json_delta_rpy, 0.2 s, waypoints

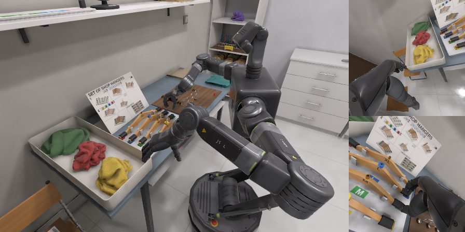R 441 -211 137, 3 -1 -100, 91 -41 3, 34, tips 15 23 124, 24 71 125, 6 72 125, -10 40 66, -21 39 59. L 355 382 294, 0 0 -100, -100 0 0, 96, tips 15 12 123, 21 -106 124, 4 -106 125, -13 -107 122, -28 -104 102. Base. Camera 234 851 806, 14 -81 -57, -99 -17 0

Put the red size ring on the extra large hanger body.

{"right": {"position": {"x": -3.9, "y": -56.5, "z": 1.0}, "rotation": {"roll": 0.1, "pitch": 0.3, "yaw": 0.0}, "thumb": {"thumb_x": 0.0, "thumb_y": 0.4, "thumb_z": 0.1}, "index": {"index_x": -0.1, "index_y": -0.2, "index_z": -0.2}, "middle": {"middle_x": 0.0, "middle_y": 0.1, "middle_z": 0.0}, "ring": {"ring_x": 0.0, "ring_y": 0.0, "ring_z": -0.1}, "little": {"little_x": 0.3, "little_y": 0.0, "little_z": 0.1}}, "left": {"position": {"x": 0.1, "y": -0.1, "z": 0.4}}, "base": {"forward": -0.1, "left": 0.1, "turn_left": 0.0}}
